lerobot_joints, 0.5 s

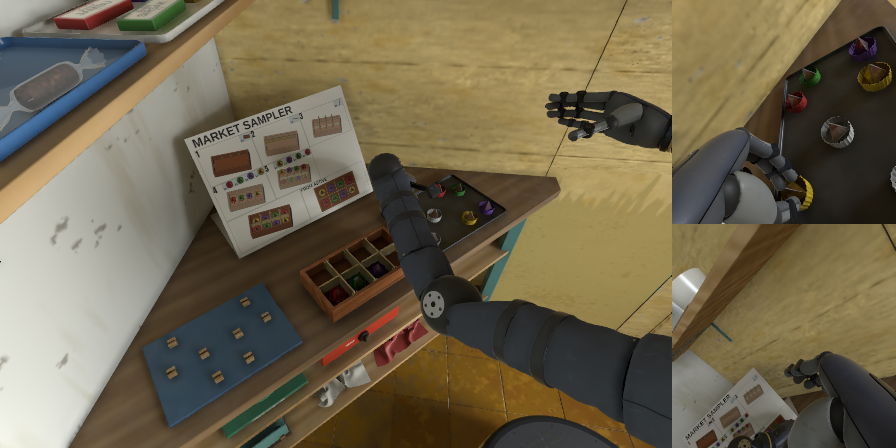R joints 70 27 -58 138 14 -90 145, 490 18 368, 52 84 -19, 85 -53 0, 96, tips 15 -12 123, 21 106 124, 4 106 125, -13 107 122, -28 104 102. L joints 58 17 -30 51 60 -71 -46, 715 168 35, 6 0 -100, -58 81 -3, 13, tips 15 -33 124, 24 -61 125, 6 -61 125, -10 -40 66, -21 -39 60. Torso joints 658. Camera 125 591 693, 65 -26 -71, -41 -91 -3
{"right_j1.pos": 70.1, "right_j2.pos": 27.0, "right_j3.pos": -58.4, "right_j4.pos": 137.5, "right_j5.pos": 13.8, "right_j6.pos": -90.4, "right_j7.pos": 145.3, "right_grip.pos": 100, "right_thumb_x.pos": 15.0, "right_thumb_y.pos": -12.0, "right_thumb_z.pos": 123.1, "right_index_x.pos": 21.1, "right_index_y.pos": 105.6, "right_index_z.pos": 124.2, "right_middle_x.pos": 4.0, "right_middle_y.pos": 106.3, "right_middle_z.pos": 125.3, "right_ring_x.pos": -12.5, "right_ring_y.pos": 106.7, "right_ring_z.pos": 121.6, "right_little_x.pos": -28.1, "right_little_y.pos": 104.4, "right_little_z.pos": 102.2, "left_j1.pos": 58.1, "left_j2.pos": 16.8, "left_j3.pos": -30.4, "left_j4.pos": 51.0, "left_j5.pos": 59.6, "left_j6.pos": -70.5, "left_j7.pos": -45.8, "left_grip.pos": 14, "left_thumb_x.pos": 14.6, "left_thumb_y.pos": -32.8, "left_thumb_z.pos": 124.2, "left_index_x.pos": 23.6, "left_index_y.pos": -61.3, "left_index_z.pos": 125.5, "left_middle_x.pos": 5.8, "left_middle_y.pos": -60.6, "left_middle_z.pos": 125.1, "left_ring_x.pos": -9.7, "left_ring_y.pos": -40.3, "left_ring_z.pos": 66.1, "left_little_x.pos": -21.1, "left_little_y.pos": -39.2, "left_little_z.pos": 59.6, "t1.pos": 658.0}

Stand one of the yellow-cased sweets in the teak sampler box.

{"right_j1.pos": 70.1, "right_j2.pos": 27.1, "right_j3.pos": -58.4, "right_j4.pos": 137.5, "right_j5.pos": 13.9, "right_j6.pos": -90.4, "right_j7.pos": 145.3, "right_grip.pos": 100, "right_thumb_x.pos": 14.9, "right_thumb_y.pos": -12.0, "right_thumb_z.pos": 123.1, "right_index_x.pos": 21.1, "right_index_y.pos": 105.6, "right_index_z.pos": 124.3, "right_middle_x.pos": 3.9, "right_middle_y.pos": 106.3, "right_middle_z.pos": 125.3, "right_ring_x.pos": -12.6, "right_ring_y.pos": 106.7, "right_ring_z.pos": 121.6, "right_little_x.pos": -28.1, "right_little_y.pos": 104.3, "right_little_z.pos": 102.2, "left_j1.pos": 58.1, "left_j2.pos": 16.7, "left_j3.pos": -30.4, "left_j4.pos": 50.9, "left_j5.pos": 59.6, "left_j6.pos": -70.5, "left_j7.pos": -45.8, "left_grip.pos": 0, "left_thumb_x.pos": 14.7, "left_thumb_y.pos": -40.3, "left_thumb_z.pos": 124.3, "left_index_x.pos": 23.7, "left_index_y.pos": -51.1, "left_index_z.pos": 125.7, "left_middle_x.pos": 6.3, "left_middle_y.pos": -51.4, "left_middle_z.pos": 125.3, "left_ring_x.pos": -9.8, "left_ring_y.pos": -40.3, "left_ring_z.pos": 66.1, "left_little_x.pos": -20.8, "left_little_y.pos": -39.1, "left_little_z.pos": 59.7, "t1.pos": 658.0}
